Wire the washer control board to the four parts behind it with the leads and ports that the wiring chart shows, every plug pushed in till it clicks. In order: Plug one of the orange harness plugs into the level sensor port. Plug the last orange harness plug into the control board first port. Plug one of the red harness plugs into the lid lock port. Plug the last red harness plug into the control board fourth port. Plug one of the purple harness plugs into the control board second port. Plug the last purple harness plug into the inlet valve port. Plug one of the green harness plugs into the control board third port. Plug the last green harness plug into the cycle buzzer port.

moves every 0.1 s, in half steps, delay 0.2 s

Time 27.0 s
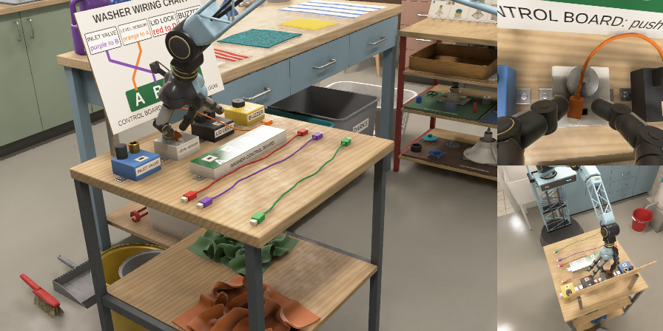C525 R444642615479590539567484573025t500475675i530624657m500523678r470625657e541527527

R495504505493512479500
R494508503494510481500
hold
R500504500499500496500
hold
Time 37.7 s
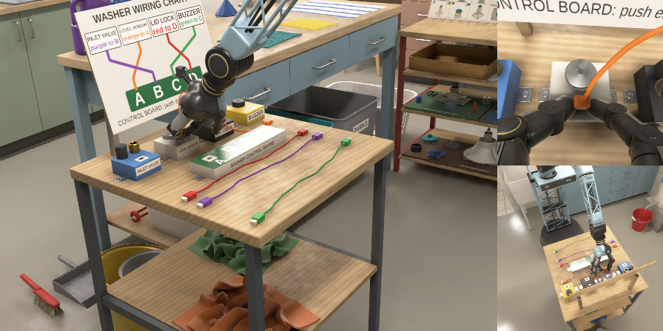C525 R448645614453576544565497576011t500483675i530595676m500517677r470595676e547515529

hold
Rt500511496m500481493
Rt500501500m500499500
Rt500499500m500501500
R500506502
R500504502t500499500
Rt500498500m500500499
Rt500496500m500502500
Rt500495500
Rm500502500
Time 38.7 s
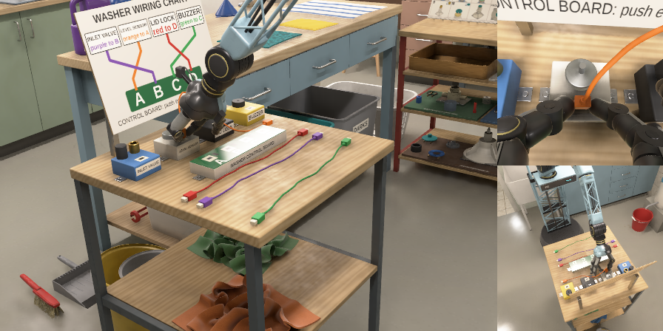C525 R448645614453577543565497576016t500481675i530595676m500521678r470595676e547515529

Rt500496501m500500499
R500496502501498494500t500496501m500499500
R498482504498494482500m500499500
R498478504497492479500i500504498r500504498
Ri500516491m500501500r500516491
R502496502i500520489r500517491
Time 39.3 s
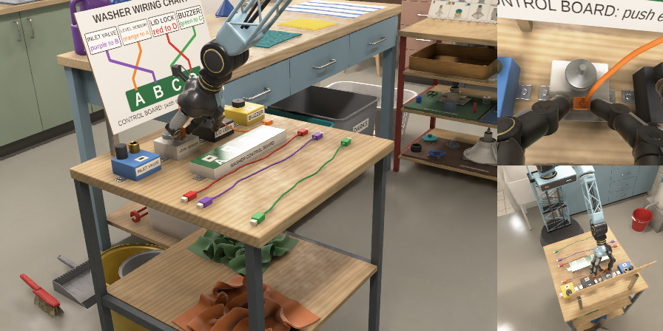C525 R448643614457580542562493578022t500476675i530595676m500521677r470595676e547515528

Ri500520488r500516490
Ri500515489m500501501r500514490
Rt500499501i500509492r500513490
Ri500506495
Ri500504497r500505496
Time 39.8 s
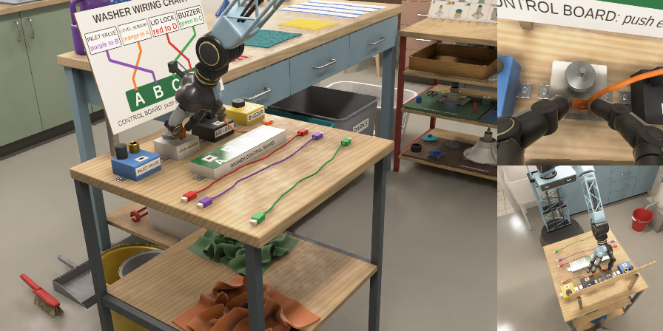C525 R448642614459582541561492579024t500476675i530620661m500523678r470617663e547514529

hold
Rr500501499
Ri500501499
Rt500501500m500499500
Rt500504500m500495500
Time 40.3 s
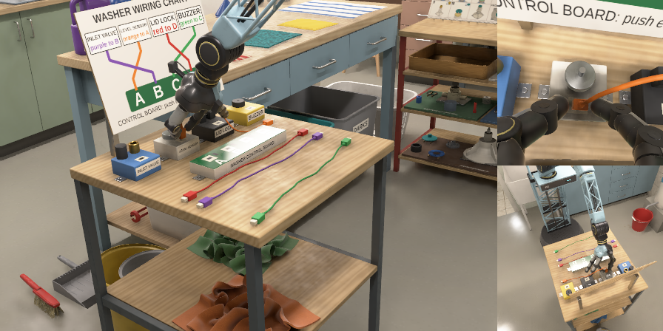C525 R448642614459582541561492579025t500474676i530623658m500523678r470624657e547514529

Rt500505500m500494500
Rt500505500m500494500
Rt500505500m500494500
Rt500505500m500499500
Rt500507498i500500499m500489496r500499501
Rt500516493i500497502m500474488r500493506
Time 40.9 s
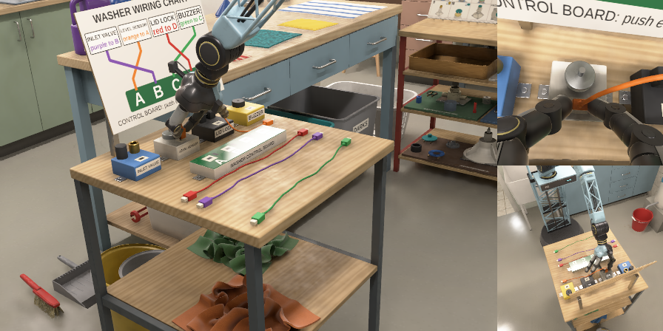C525 R448642615459582541561492579015t500479676i530623658m500518679r470625657e547514529

Rt500524489i500494505m500462480
Rt500525488i500494505m500461479r500492506
Ri500495504m500462479r500492506
R500502500i500495503r500492506
R498506502i500496503r500492505
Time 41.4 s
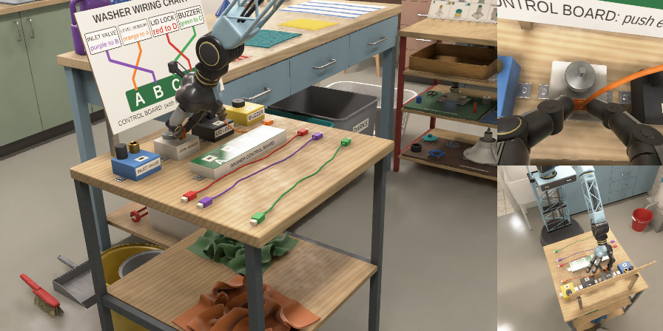C525 R448643615459582541561492579011t500482676i530614666m500516678r470616664e547515529

R498508502i500497502r500492505
R498512502i500495503r500492505
R500516502i500498501r500492505
R500518500i500498501r500492505
R500520500i500497502r500494503
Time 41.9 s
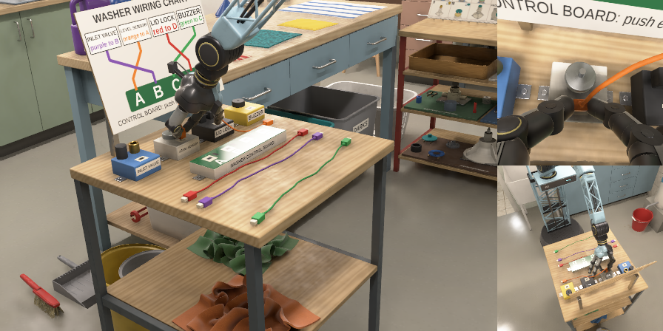C525 R448643615459582541561492579011t500482675i530607671m500516678r470605672e547515529

hold
hold
R500504502i500499500r500498500
R500502502
Rr500498501
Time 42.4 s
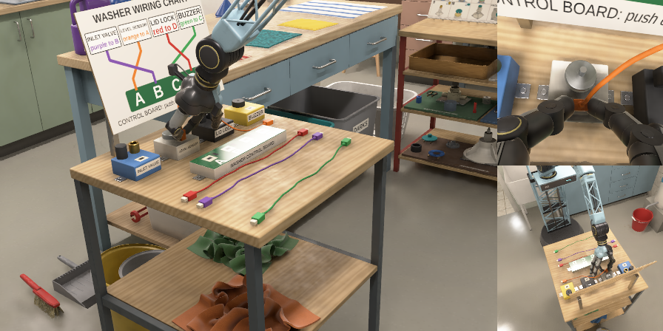C525 R448644615459582541561492579011t500482675i530603673m500516678r470597675e547516529

Ri500497501
Ri500496502
Rt500522490i500496502m500464481
Rt500511496i500499500m500481493
Rt500499500i500503499m500499500
Rm500501500
hold
Rt500500499
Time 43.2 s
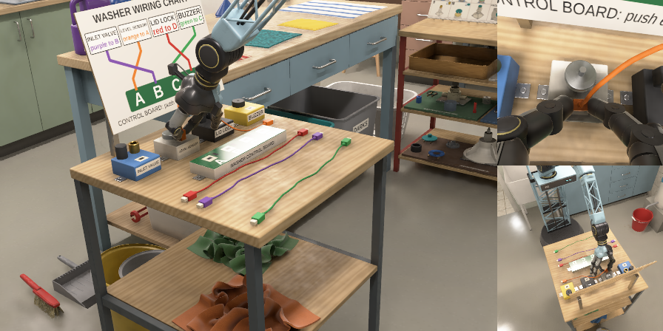C525 R448644615459582541561492579014t500480676i530601674m500517679r470595676e547516529

R500500500t500499500m500501500r500501500
Rt500495500i500502498m500505500r500504498
Rt500492500i500511493m500508499r500516491
Ri500513491m500506499r500521487
Rt500497500i500514490m500503499r500520487
Ri500511491r500515489
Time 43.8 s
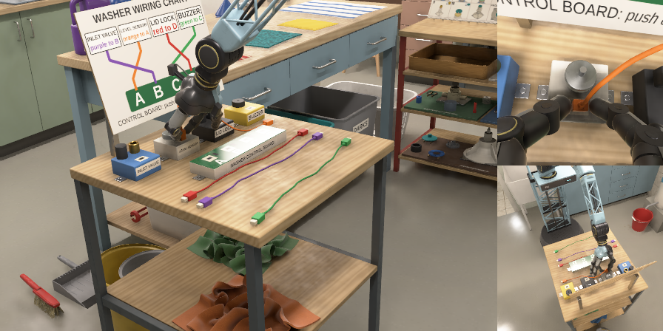C525 R448644615459582541561492579023t500476676i530605671m500522679r470600674e547516529

Ri500509492m500499500r500509493
R504496497i500506495r500505495
R511490489i500504497
R519484480498500498500r500501499
R525480475r500503497
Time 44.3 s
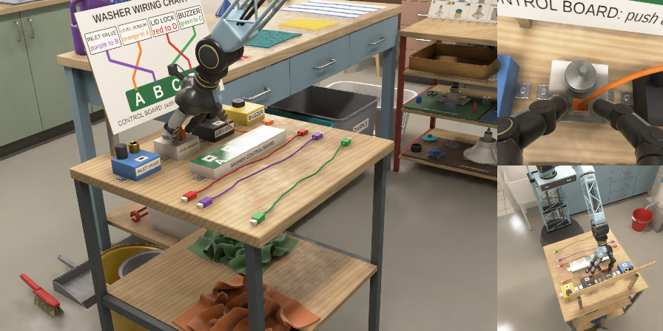C525 R448644615459582541561492579028t500473676i530622658m500525678r470624658e547516529

R535466466496502498500r500503497
R548450454494502497500r500505496
R558430443494502499500
R565420436492504503500r500505496
R564410444491508511500r500504496
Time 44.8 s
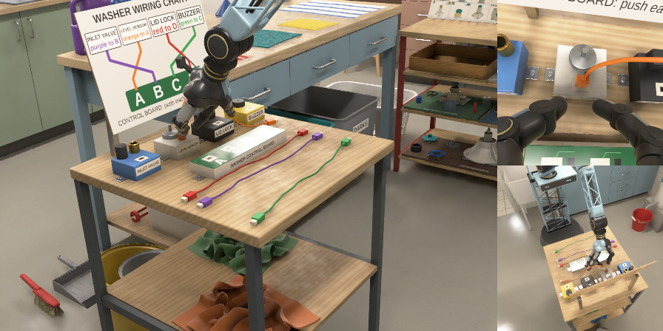C525 R456637607461583539562493578028t500473676i530625657m500524678r470620661e552504524

R562402460491514521500r500502498
R558398485494520528500
R551396515498524530500
R544404546502530531500
R545424572507536527500
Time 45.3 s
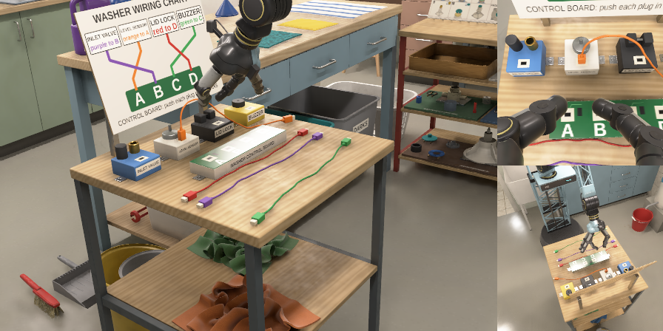C525 R471614595453579538569506572028t500473676i530625657m500524678r470625657e571479518

R547448585509540521500
R543468586512542514500
R541484586511542509500
R536496577510540503500
R533504571508538501500
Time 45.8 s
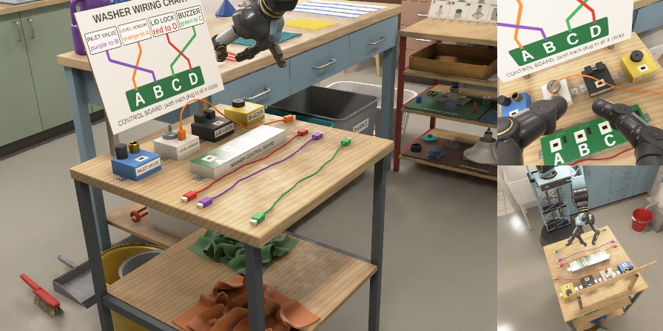C525 R483596613452566557585519549028t500473676i530625657m500524678r470625657e576472510

R528508562506536499500
R525514558504534497500e401610425
R523520557503534494500e409616442
R523526555501534494500e420618465
R523536555495534493500e427622485
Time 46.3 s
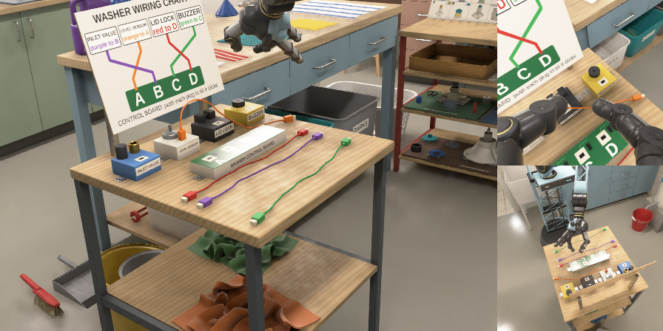C525 R492597631472563572596519521028t500473676i530625657m500524678r470625657e555490493

R523544553493534493500e433624503
R523558555487536492500
R525574558481540491500
R525588558475540493500
R520600551471536494500
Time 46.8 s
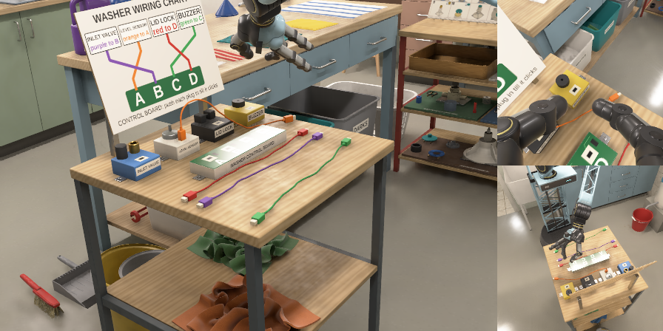C525 R499607645497568573599514490028t500473676i530625657m500524678r470625657e538519492

R517604542468532498500
R516608534468528500500
R511598526471520502500
R504582515480510501500
R501554508490504501500
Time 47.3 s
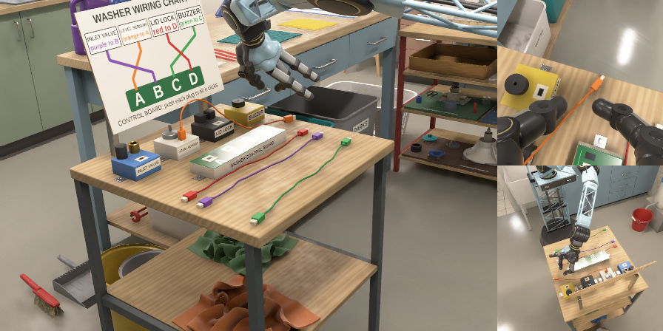C525 R504632656521584550590503457028t500473676i530625657m500524678r470625657e535543519

R500526502496500501500
hold
hold
R500500498
R493502495500506500500
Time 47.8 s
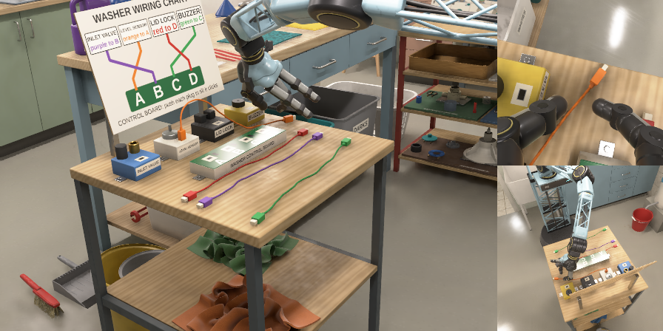C525 R505645658523588541588499453028t500473676i530625657m500524678r470625657e536550530

R481504488500520500500
R472510484500534500500
R470520484500544500500
R479526487500538500500e510564544
R493528495500522500500e505560527
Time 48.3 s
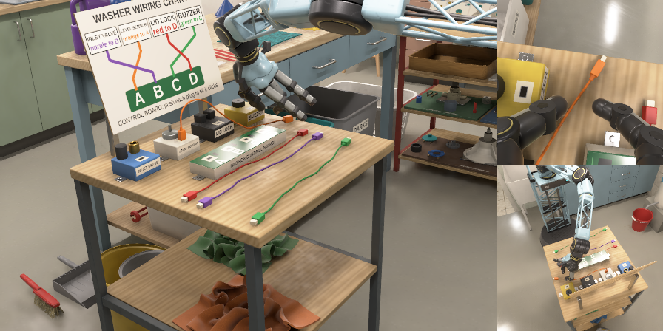C525 R502646656528588538581499442028t500473676i530625657m500524678r470625657e536554532

R498526498498508500500e505542511
R500520500e501526504
R502512500
hold
hold
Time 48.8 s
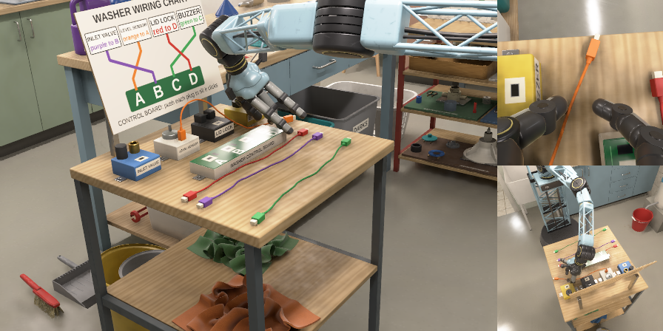C525 R499652654535588531569498428027t500474675i530625657m500524678r470625657e538567538

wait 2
R500504502t500499501
R500506502
Rt500498501
Rt500497501
hold
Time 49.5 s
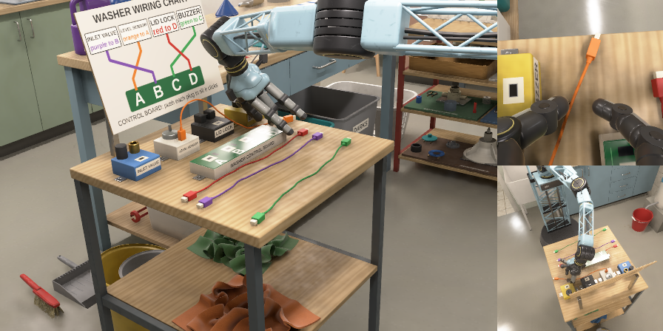C525 R499652654534588532569499428026t500475676i530625657m500524678r470625657e538567538

Rt500496501
R500504498
R507504493
R516504484t500496501
R525502477
R530498470t500500499
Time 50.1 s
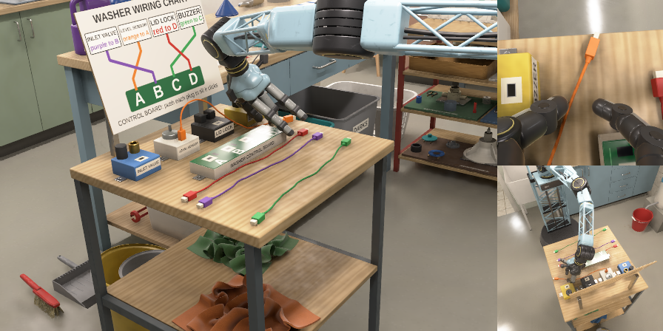C525 R500653654534588532569499428028t500473676i530625657m500524678r470625657e537567536

R535498466t500502499
R537500464
R537498464
R539500463e487486448
R537500462
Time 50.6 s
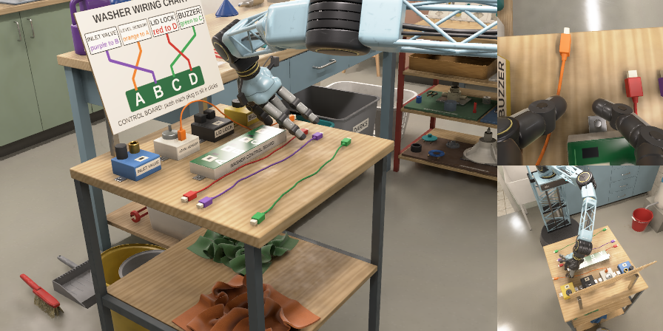C525 R507653646534589532570499428029t500472676i530625657m500524678r470625657e533561524

R535500462
R535498466
R532500470
R526500473
R523498479500502500500
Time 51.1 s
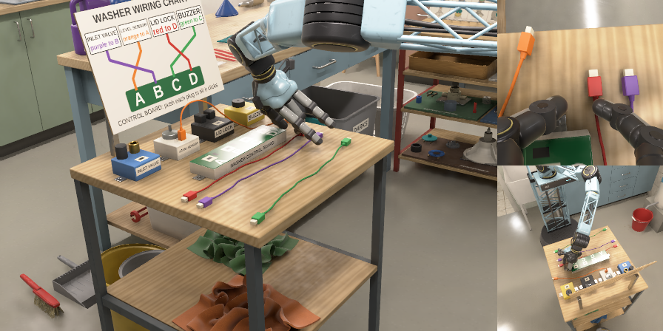C525 R517653637534588532569499428028t500473676i530625657m500524678r470625657e531556511

R511494491
R501490504
R497492508501506496500
R495494505501514496500
R496498501502516496500
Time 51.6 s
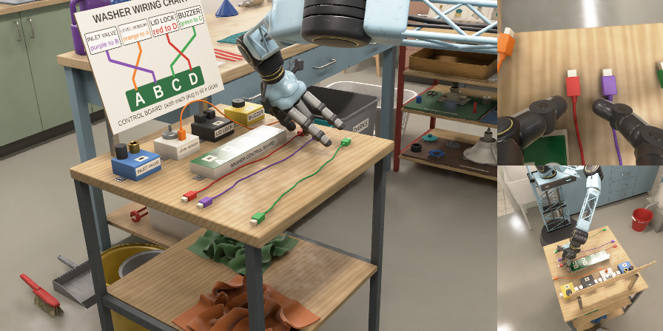C525 R521652633534588532569499428028t500473676i530625657m500524678r470625657e530553507

R496498503502516496500
R496498503501516496500e500536518
R495496505501518496500
R501498508501518496500e500566512
R499496506502516496500
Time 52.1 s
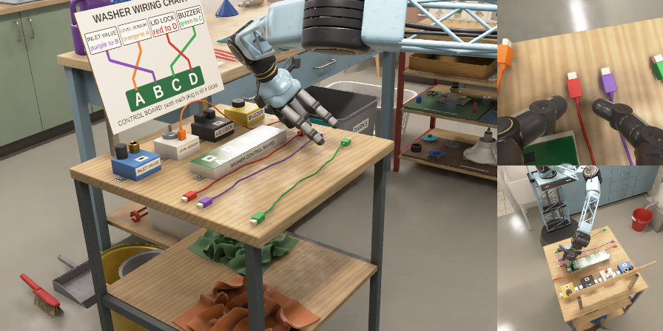C525 R520651634541587528559498419028t500473676i530625657m500524678r470625657e530559510

R499500506502516496500
R499494510502514496500e512638514
R499502504501512496500e522658519
R492506497e524630519
R493506495498504498500e526596517
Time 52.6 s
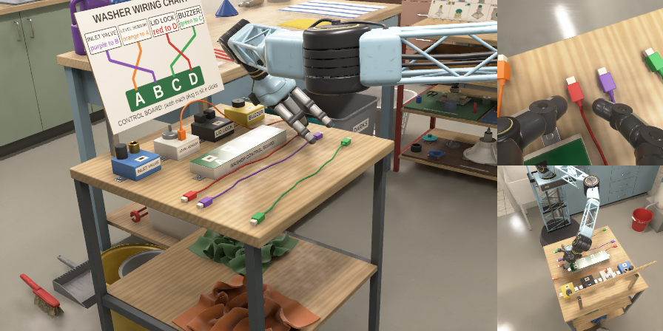C525 R520650636548585523546498411028t500473676i530625657m500524678r470625657e531579513

Re522566519
R500502500e516546516
Re509526509
R500502500
hold
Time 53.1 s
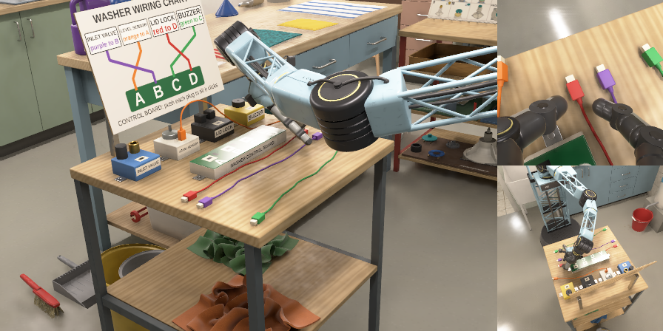C525 R519650636550584521543497410028t500473676i530625657m500524678r470625657e536602518

hold
hold
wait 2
R494504576504482499500
R488508652507462495500
R490514684507456493500e534456627
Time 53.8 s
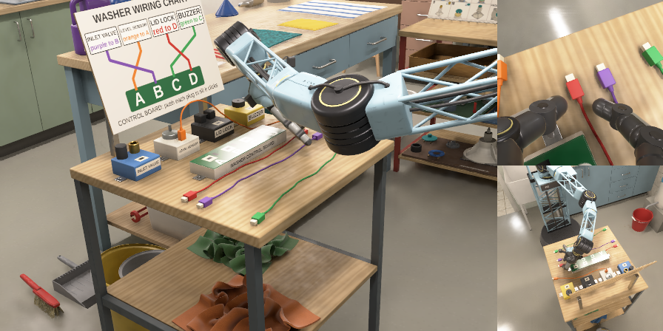C525 R519651636550584521543497410028t500473676i530625657m500524678r470625657e537603518

R493516620506468497500e520466577
R492512545e503482521
R495516505e495502489
R498516500e497508492
R502512500
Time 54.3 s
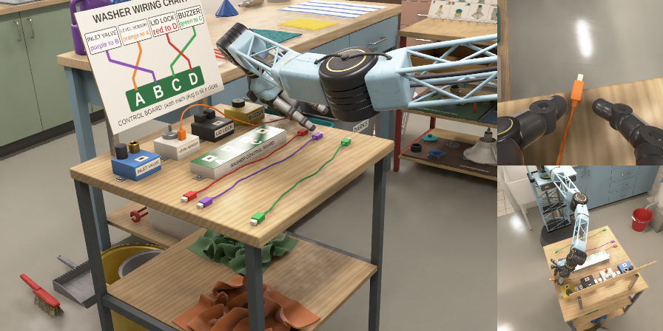C525 R516654665546581536564498423028t500473676i530625657m500524678r470625657e542596540

hold
hold
hold
R500502500t500502500m500497500
R500500500t500504500m500496500
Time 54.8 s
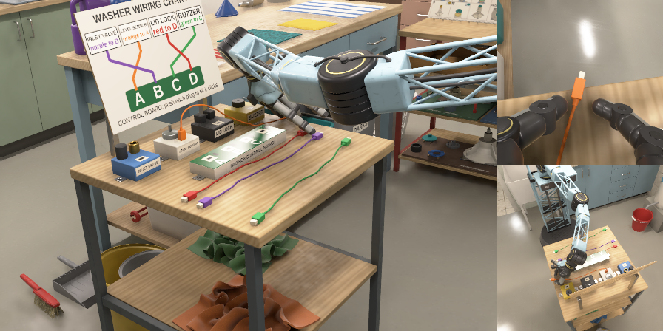C525 R516655665545581538564500423028t500473675i530625657m500524678r470625657e542597538

Rm500496500
Rt500504500m500496500
R500502500t500504500m500496500
R500504500t500504500m500496500
R500506500t500504500m500496500
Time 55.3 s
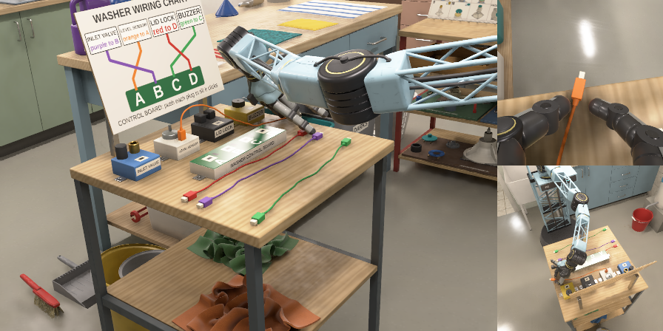C525 R516655665545581537564499423019t500477675i530625657m500520678r470625657e542597538

Rt500504500m500496500
Rt500504500m500496500
Rt500505500m500495500
R502500498t500505500m500495500
R502494498t500505500m500495500
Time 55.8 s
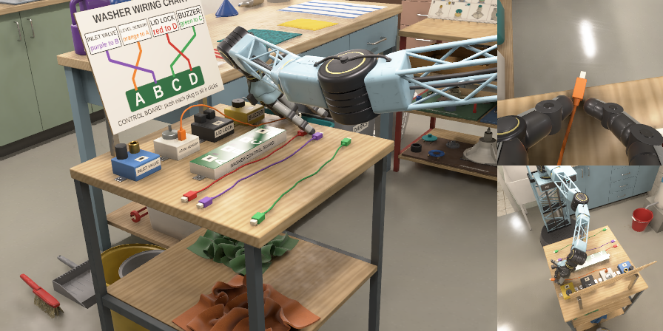C525 R516655666545581538564500423011t500480676i530625657m500514678r470625657e542597538

R500486500t500505500m500495500
R498478500t500505500m500495500
R496472498t500505500m500495500
R495472495t500506500m500495500
R497480496t500506500
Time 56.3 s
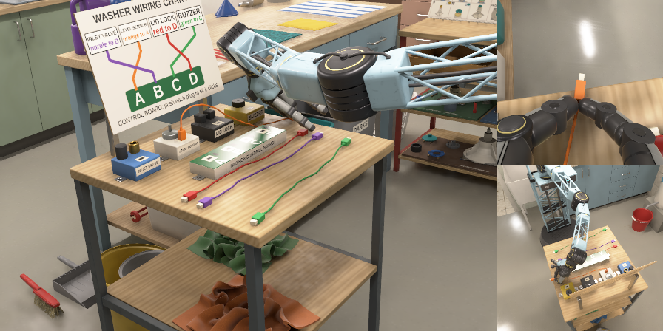C525 R516653665545581537564499423000t500485676i530625657m500507678r470625657e541595538

Rt500503499m500499499
hold
Rm500499498
Rt500505498m500494497r500499501
Rt500508497i500497503m500490495r500494505
Rt500509497i500492507m500488495r500493506
Rt500508497i500491508m500489495r500493506
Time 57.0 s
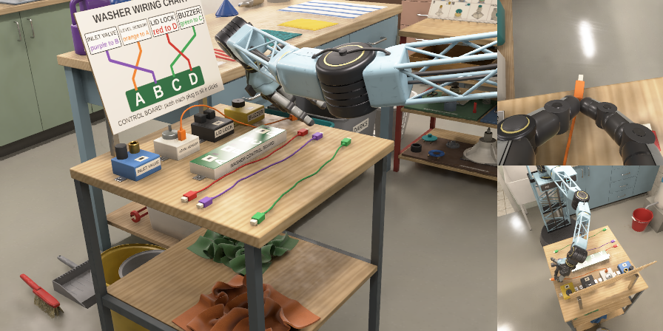C525 R515649665545581537564499423000t500488676i530625657m500508679r470625657e540593537

Rt500507497i500491507m500490496r500492506
Rt500506497i500494505r500492506
Ri500496503r500492506
Ri500496502r500493505
Rt500507497i500498501
